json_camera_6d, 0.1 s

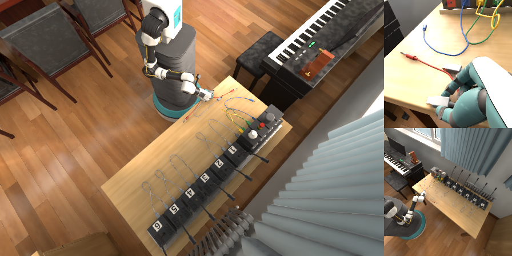R 145 -258 1360, 50 -23 84, 71 66 -24, 6, tips 15 28 124, 16 54 125, 6 43 71, -10 40 62, -21 40 56. Base. Camera 1199, 0 -35 -94
{"arm": {"position": [0.145, -0.258, 1.360], "rotation": [0.494, -0.717, -0.492, 0.713, 0.658, -0.243], "gripper": 0.006, "thumb": [0.015, 0.028, 0.124], "index": [0.016, 0.054, 0.125], "middle": [0.006, 0.043, 0.071], "ring": [-0.010, 0.040, 0.062], "little": [-0.021, 0.040, 0.056]}, "base": [0.000, 0.000, 0.000]}

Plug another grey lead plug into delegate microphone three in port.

{"arm": {"position": [0.144, -0.258, 1.343], "rotation": [0.501, -0.710, -0.495, 0.704, 0.667, -0.245], "gripper": 0.000, "thumb": [0.018, 0.053, 0.116], "index": [0.021, 0.033, 0.114], "middle": [0.006, 0.043, 0.069], "ring": [-0.010, 0.040, 0.060], "little": [-0.021, 0.040, 0.054]}, "base": [0.000, 0.000, 0.000]}
